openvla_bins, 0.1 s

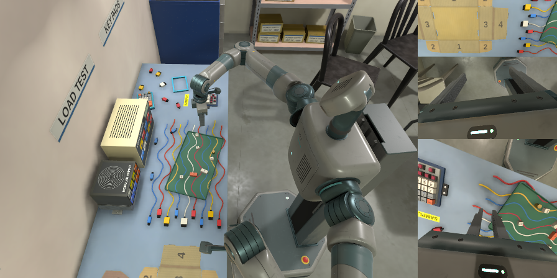R -37 -93 1371, 1 58 81, 14 80 -58, 26. L 79 373 772, 1 59 81, -10 -81 58, 128. Base. Camera 1119, -1 -58 -81

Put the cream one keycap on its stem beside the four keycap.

125 143 117 128 126 125 52 128 128 128 128 128 128 255 128 128 128
